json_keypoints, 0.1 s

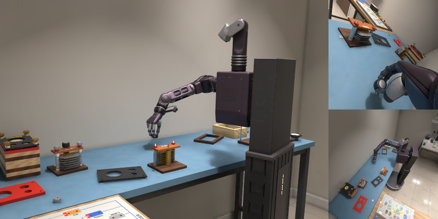R 497 22 88, 0 0 -100, -5 100 -1, 21, tips 12 23 104, 22 56 105, 6 58 106, -8 34 51, -15 29 50. Base. Camera -515 1193 455, 62 -77 -15, -77 -63 1
{"arm": {"points": [496.1, 22.2, 207.8, 497.5, 1.1, 87.9, 495.6, 42.2, 87.7], "thumb": [11.8, 23.0, 104.2], "index": [21.9, 55.9, 105.4], "middle": [5.6, 57.5, 105.6], "ring": [-8.1, 33.8, 50.9], "little": [-15.5, 28.9, 50.4]}, "base": [0.0, 0.0, 0.000]}

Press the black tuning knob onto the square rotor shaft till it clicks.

{"arm": {"points": [455.7, 70.2, 222.3, 458.7, 57.4, 102.3, 453.1, 83.5, 102.4], "thumb": [17.6, 59.4, 85.6], "index": [17.8, 37.3, 98.4], "middle": [4.7, 40.4, 98.3], "ring": [-8.4, 33.9, 51.2], "little": [-14.9, 29.8, 49.9]}, "base": [0.0, 0.1, 0.000]}
